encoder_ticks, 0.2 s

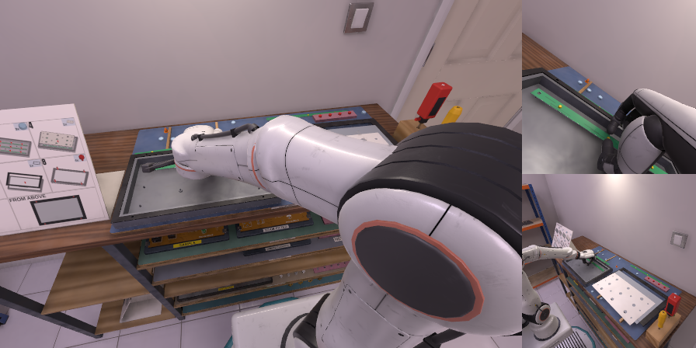R joints -31 -3 125 -82 30 85, 601 223 24, 31 1 -95, 95 -1 31, 3, tips 24 49 155, 26 82 157, 9 64 89, -14 60 80, -31 59 73. Torso joints 320. Base. Head -11 46. Camera 20 141 538, 68 -14 -72, -20 -98 0
1698,2014,3470,1114,2384,3018,3,24,49,155,26,82,157,9,64,89,-14,60,80,-31,59,73,320,0,0,2048,1918,2570

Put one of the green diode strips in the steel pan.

1698,2016,3471,1106,2382,3029,1,25,58,151,28,74,153,9,64,89,-14,61,80,-30,59,73,320,0,0,2048,1918,2570
